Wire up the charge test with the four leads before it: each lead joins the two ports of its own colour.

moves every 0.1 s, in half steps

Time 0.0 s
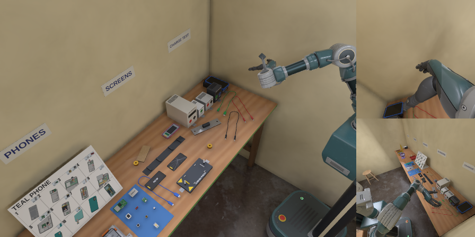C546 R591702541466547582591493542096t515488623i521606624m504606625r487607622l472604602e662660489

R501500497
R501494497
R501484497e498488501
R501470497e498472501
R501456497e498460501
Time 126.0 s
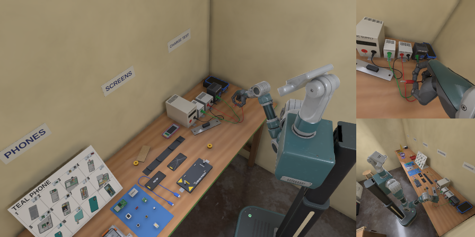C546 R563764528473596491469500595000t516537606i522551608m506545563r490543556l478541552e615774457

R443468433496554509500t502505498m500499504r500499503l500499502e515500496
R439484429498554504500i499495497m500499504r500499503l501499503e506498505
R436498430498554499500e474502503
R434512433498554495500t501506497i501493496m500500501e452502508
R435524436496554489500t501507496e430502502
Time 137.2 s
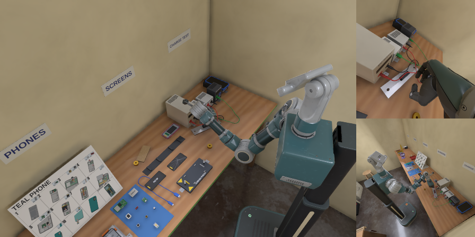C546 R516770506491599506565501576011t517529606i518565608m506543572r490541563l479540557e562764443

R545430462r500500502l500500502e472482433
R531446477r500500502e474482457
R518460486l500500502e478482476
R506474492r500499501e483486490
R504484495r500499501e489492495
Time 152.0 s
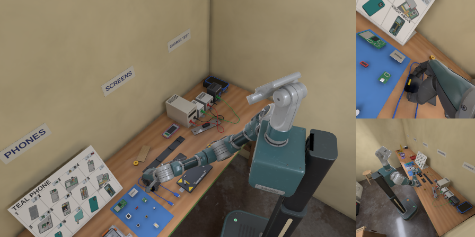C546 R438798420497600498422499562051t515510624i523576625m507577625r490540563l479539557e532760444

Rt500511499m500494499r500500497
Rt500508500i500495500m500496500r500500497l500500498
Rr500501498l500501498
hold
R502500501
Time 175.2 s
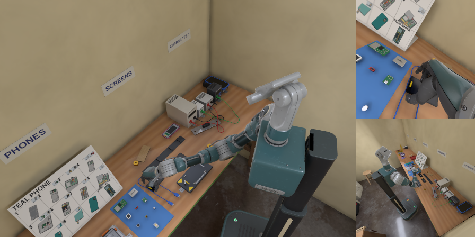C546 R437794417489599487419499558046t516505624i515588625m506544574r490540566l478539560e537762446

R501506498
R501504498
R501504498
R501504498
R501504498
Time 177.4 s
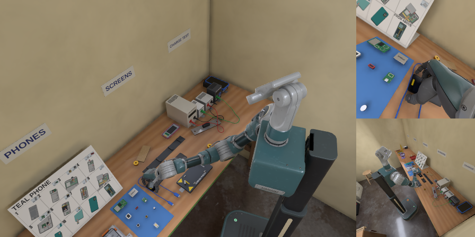C546 R437798417491598485419501558045t516506624i515587625m507544574r490540566l478539560e537763445

Rt500511500i500488500
Rt500502500i500498500
Rt500505500i501495500m500500498r500500499l501500499
Rt500509499i501491499m500500497r500500497l501500497
Rt500511499i501490499m500500497
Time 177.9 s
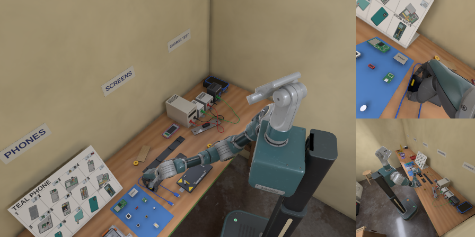C546 R437798418491598486419501558034t515513625i516580626m507544573r490540565l479539558e537763445

Rt500512499i500488499m500500497r500500497l501500497
Rt500512499i500487499m500500497r500500497l501500497
Rm500500497
Rm500500497r500500497l500500498
Rt500508499i501490499m500500497r500500497l500500498
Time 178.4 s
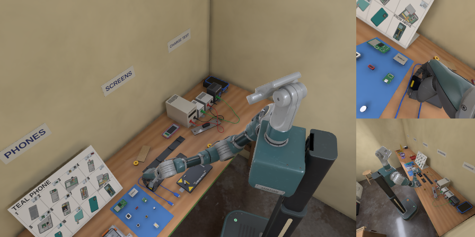C546 R437798418491598485419501558026t516519624i515577626m507544568r491540560l479539554e537763445

Rt500509498i501488498m500500497
Rt500507499i501490499m500500497r499501498l500501498
Rt500505499i501492499m500501498l500501499
Rt500504500i501494499m500501500r499502500l500501500
Rt500503500i501495499m500500502r500502501l500501501
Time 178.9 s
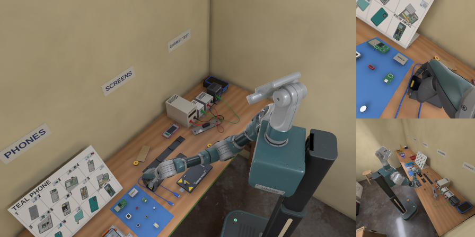C546 R437798418491598485419501558027t516518624i515577625m507545564r490541558l479540552e537763445

Rm500499503r500501502l500500502
Rt500506499i501491499
R504500497t500510498i501487498m500500499r500501500l501500500
R504494497t500511498r500501498l500501498
R505482503m500500497
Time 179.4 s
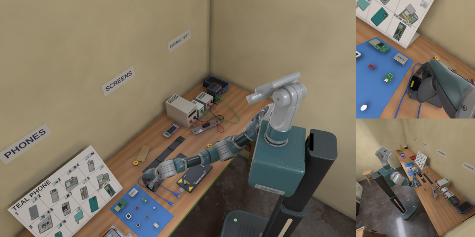C546 R437797417491598485419501558027t515518624i515576625m507544565r490542558l478541553e537763445

R511464514t501511499i501489499m500501498r500501498
R528460535496498505500
R550474563489496510500e559512577
R562494578482496514500e584514593
R561508577482496514500e590510580
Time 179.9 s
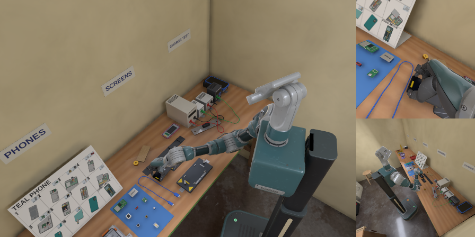C546 R447791431484596477417500556027t515518625i515575626m507545564r490543557l478541552e548765458

R545516555487498509500e574506550
R526524530
R511524510497500501500
R505518503
R504510502i501489498m500500499r500500499l500501499
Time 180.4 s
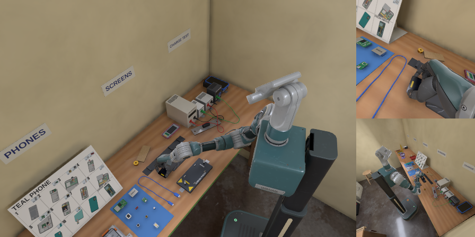C546 R452796437482594472417500556027t515518625i515575625m507545564r490543557l478541552e559766465

hold
hold
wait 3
R501500498503500499500
R501502498504500497500
R501502498504500497500
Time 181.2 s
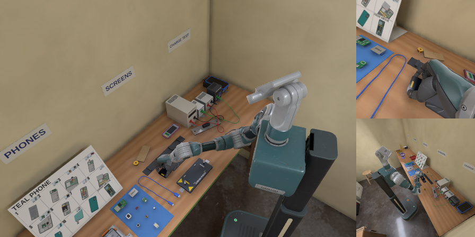C546 R452797437483595473417501556027t516518625i515574625m507545563r490543556l478542551e559766465

R499502497504500497500
hold
R502500496502500501500
hold
hold
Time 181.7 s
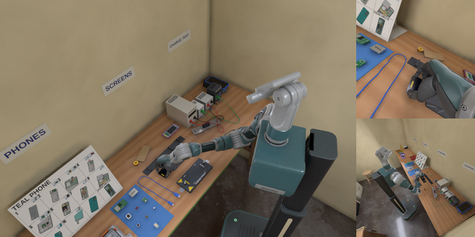C546 R452798437483595475417500556027t516518625i515574625m507545563r490543556l478542551e558766465

hold
Rt500512498
Rt500506499i501495499m500499503r500499502l501499502
Rt500496500i501505500m500499506r500498506
Rt499489500i500512500m500498508l501497507
Rt500488500i500513500m500499508r500498507l500498504
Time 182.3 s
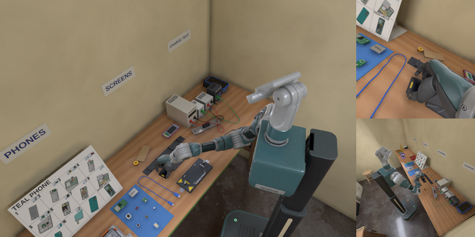C546 R452798437483595475417500556036t515511625i515582625m507543570r490541562l479540556e558766465

Rm500500506
Rt500497500i500503500l500500502
Rr500500502l501499502
R501498498l500500502
R501494498l500500502
R501488498
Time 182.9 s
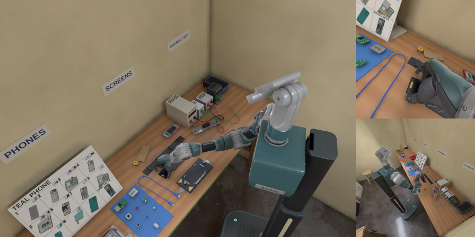C546 R452797437483595475417500556045t515506625i515588625m507543574r490540566l478539559e558766465

R501478498
R501468498
R501464498
R501466498
R501478498
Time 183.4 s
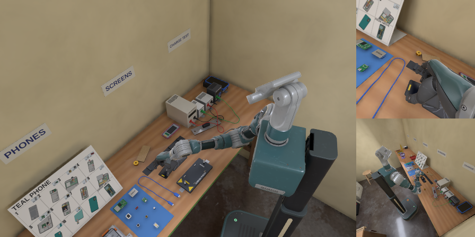C546 R452790437483595475417500556045t515506625i515588625m507543574r490540566l478539560e556765465

hold
hold
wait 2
Rt500496500i500505500
Rt500489500i500512500
Rt500485499i500515499
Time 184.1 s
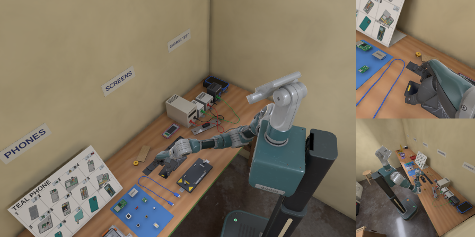C546 R452789437483595475417500556057t515498625i515597626m507543574r490540566l478539560e556765466

Rt500487498i500512498
Rt500492498
hold
hold
hold
R504482486500496500500t500510502i500495502
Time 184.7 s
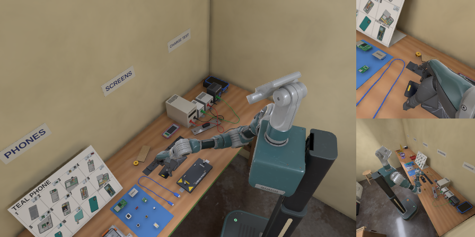C546 R452789437483595475417500556072t515488623i515606624m507543574r490540566l478539560e556765466

R508468477501490498500t500515502i500489502
R508468473503478499500t500515499i500489501
R508484475505468498500t500510495i500489498
R506494478505462498500t500509489i500489491
R506496478505462498500t501511484i500487484
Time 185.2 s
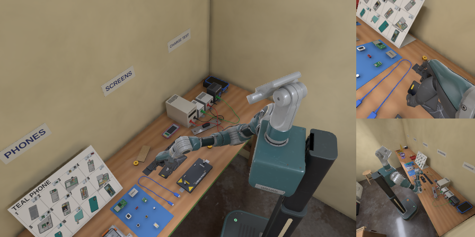C546 R454784432490596474407500538043t515508620i515588623m507543574r490540566l478539560e554762469

R506496478504462500500t501510487i501489485e490480531
R507498477504460500500t501512492i501490491
R506500478504460500500t501510497i502490497
R506500478504462500500t501506499
R506500478506462501500t501506500i501495500
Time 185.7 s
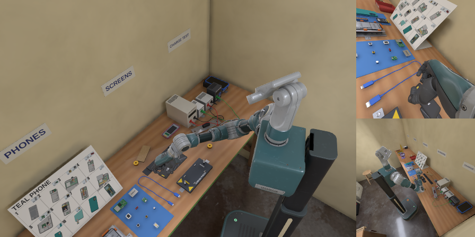C546 R455784427499597477400500504018t517524606i517570608m507543574r490540566l478539560e551758475

R507500477506462501500t500501500i500499500
R507502477506462501500t499498499i500497499m500500499r500500499l501500499
R506504478504462500500t500497500i500498500m499500500l501500500
R508504479504460502500t500503500i500498500
R508504479505460503500t501504500m500500501
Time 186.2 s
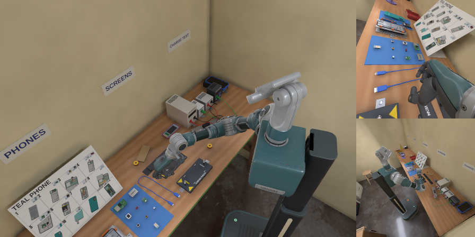C546 R457785422506598482405500470016t517524606i517567608m506543574r490540566l479539560e547754478

R508504477505462503500t500500499i500499500
R507504477505462503500t500501499i500496499m500500499l500500499
R506506478504462502500t500499500i500499500m500501500l499500500
R507508481503462504500t500503500i500498499m500500499l500500499
R507510481503462504500t501501501i500501501m500500501r500500501l500500501
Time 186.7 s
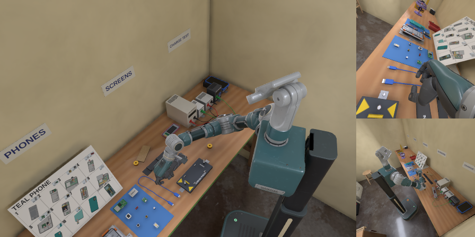C546 R459786417509599489421500439012t517527606i518565607m506544574r490540565l478539559e543751479

R509512482505462504500t500501501
R509514482505464504500
R509518482503470504500
R507524486501480503500
R508528488
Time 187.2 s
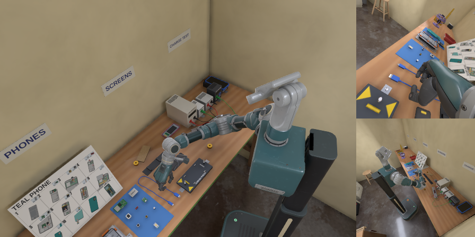C546 R460791414508599494441500419012t517528607i518565608m506543574r490540566l479539560e539750477

R508524493500496500500
R505516494
hold
R502502496
hold
hold
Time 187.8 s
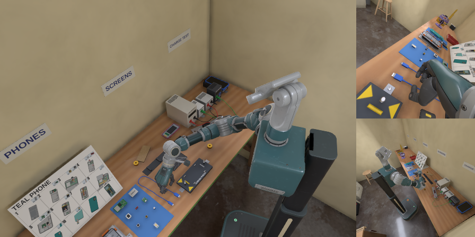C546 R461795413508599494442500418012t517528607i518565608m506543574r490540566l479539560e540751476

hold
R511504492
R520512485
R526524482
R524532483502498501500
R518538486
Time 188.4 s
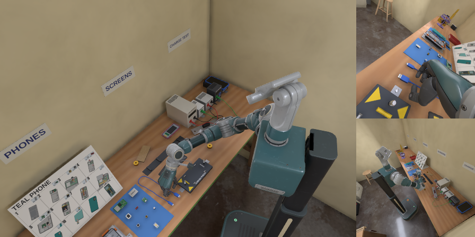C546 R466799410508599494443500418012t517528607i518565608m506543574r490540566l479539560e543753476

R513536491
R507522494
hold
R502506496501500498500t500505500i500495500
hold
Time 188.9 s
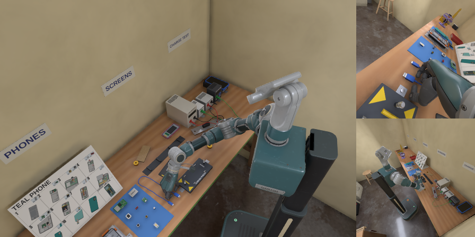C546 R467803409508600495443500418011t517528606i518565608m506543574r490540566l479539560e544755474

Ri501495500
Ri501495500
Ri501495500
Rt500502500i500495500
Rt500503500i500496500
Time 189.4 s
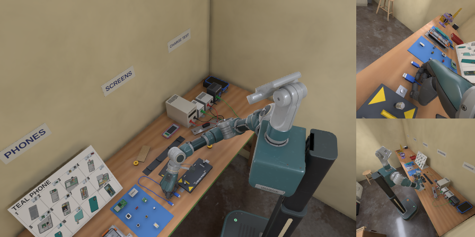C546 R467803409509599495443500418002t517533606i519557607m506543574r490540566l479539560e544755474

Rt500504501i500496501
Ri500496501
Rt500503501
Rt500499500i500499500
Rt501503498i501496498m500500499r500500498l500500498
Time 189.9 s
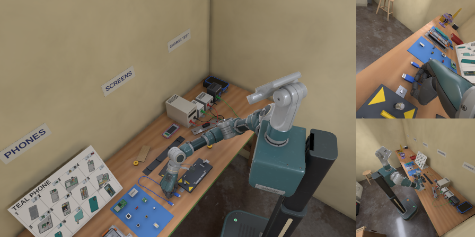C546 R467803409508599494443500418000t517536606i519553608m506543574r490540566l479539560e544755474

Rt502508496i502492495m500500497r500500497
Rt502510495i502490494l501500497
Rt501509496i501491495m500500497r500500497l501501497
Rt501505498i500494498m500500497r500500497
Rt501502499i500497499m500500497r500500497l500500498
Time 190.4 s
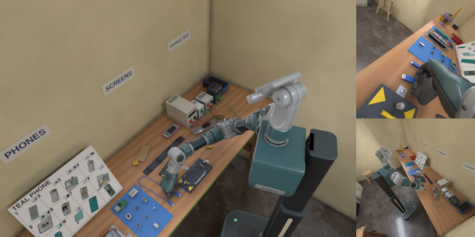C546 R467803409508599494443500418000t518537605i520552607m506543570r491540562l479540556e544755474

Rm500500497r499501498l500501498
hold
R503500499
R503490499t500504499m500500501r500501501l500499501
R503476499
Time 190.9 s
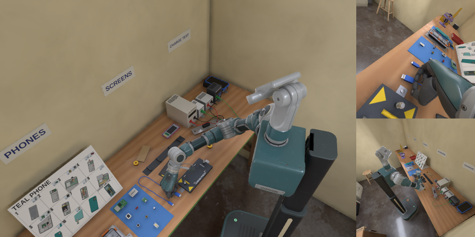C546 R467802409509599495443501418000t517536606i520552607m506543568r490541561l478540555e544755475

R500460496
R498448495
R496436494500502500500
R496424494
R495410491500502500500
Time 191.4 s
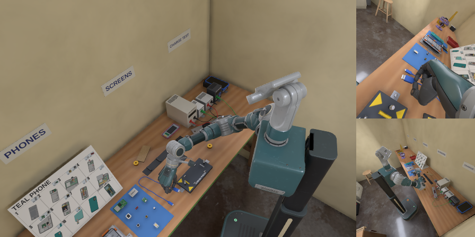C546 R466787408508599494442500418000t517537606i519552608m506543568r490541561l478540555e541751477

R495400491500502500500
R496394489500502500500
R498394490501502498500
R498392490501504498500
R498392490499504497500
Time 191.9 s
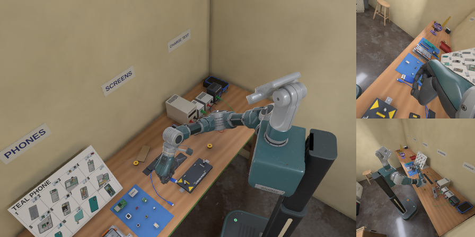C546 R465759406509599494440501420000t517537606i519552608m506543568r490541561l478540555e532742478

R498394490495506496500
R499394488493510492500
R499394488491514487500
R502394487487516485500
R502394487485518484500
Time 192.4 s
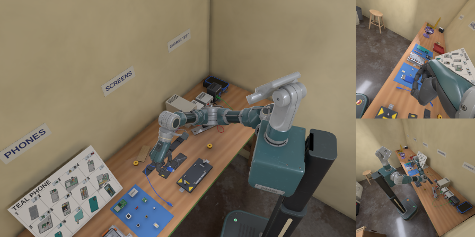C546 R465732403517597484431500427000t517537606i519552608m506543568r490541561l478540555e522731477

R502394486484518483500
R502394486484518483500
R504396486483518485500
R504396486483520485500
R507396486481520484500
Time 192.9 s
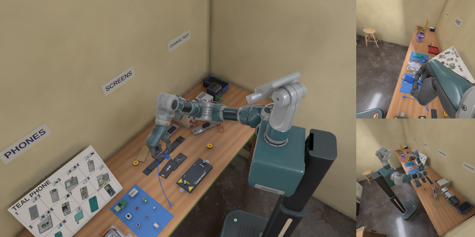C546 R466705400525591466420500440000t517537606i519552608m506543568r490541561l478540555e513720474

R510398485477522483500e481454498
R511404485476522484500e491446514
R511410485477522487500e495448515
R510418487478520490500
R510430487482518491500
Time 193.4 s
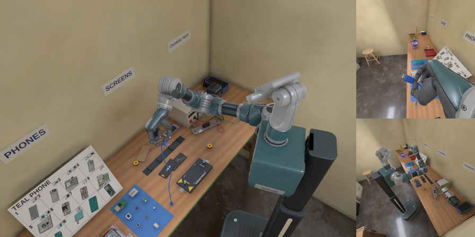C546 R468681396527579444410500457000t517537606i519552608m506543568r490541561l478540555e510707475

R508440488484514492500i500496498
R508448488486512493500m500501499r500500499l501501499
R506460492489510495500m500501498r500500498
R505472494493506497500i501496498l500501498
R503482495496504498500r500501498
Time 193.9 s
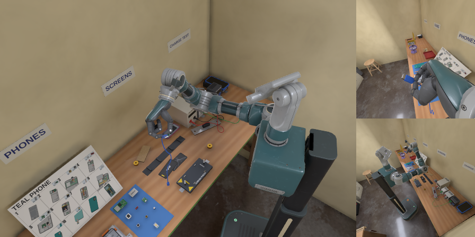C546 R469670394525571434406500465000t517537606i519552608m506544567r490541559l478541554e509703475

R503490495496502498500
R503494495498502499500
hold
hold
hold
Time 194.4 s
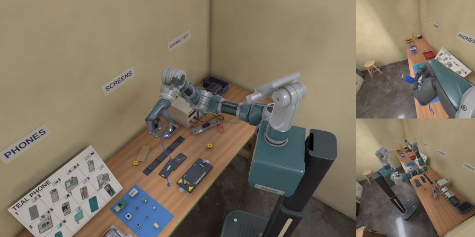C546 R469669394524570433406501466000t517537606i520551608m506544567r490542559l478541553e509702474

hold
hold
R502500496
hold
hold
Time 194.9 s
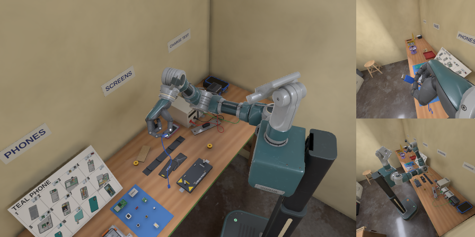C546 R469669394524570433406501466000t517537606i520551608m506544567r490542559l478541553e509702474

hold
hold
hold
hold
hold
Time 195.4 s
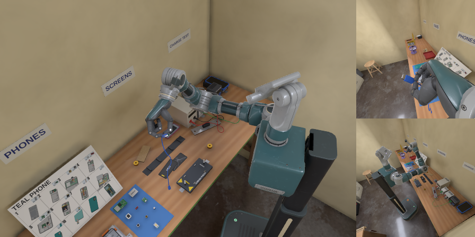C546 R469669394524570433406501466000t517537606i520551608m506544567r490542559l478541553e509702474

hold
hold
hold
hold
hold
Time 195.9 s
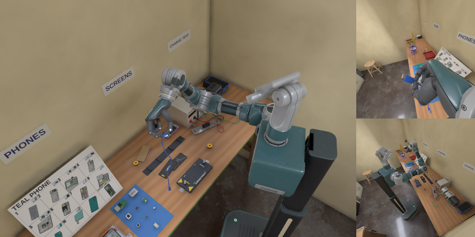C546 R469669394524570433406501466000t517537606i520551608m506544567r490542559l478541553e509702474

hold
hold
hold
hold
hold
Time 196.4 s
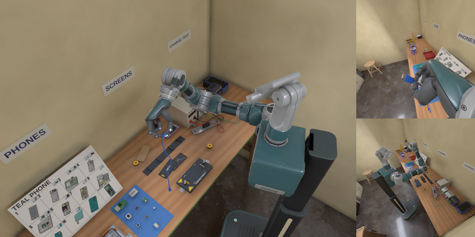C546 R469669394524570433406501466000t517537606i520551608m506544567r490542559l478541553e509702474

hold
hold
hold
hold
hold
